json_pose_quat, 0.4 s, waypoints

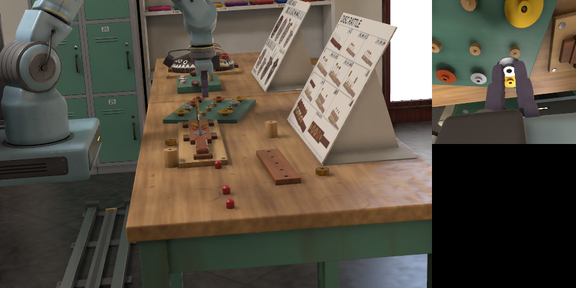R 468 202 75, 0 0 -100, -1 -100 0, 12. Base. Camera 392 -1677 405, 5 97 -25, 100 -7 -6
{"arm": {"position": [0.468, 0.202, 0.075], "rotation": [0.001, -1.000, 0.004, -0.002], "gripper": 0.012}, "base": [0.000, 0.000, 0.000]}

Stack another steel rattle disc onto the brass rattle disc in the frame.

{"arm": {"position": [0.439, 0.048, 0.100], "rotation": [0.000, -1.000, 0.004, 0.000], "gripper": 0.000}}
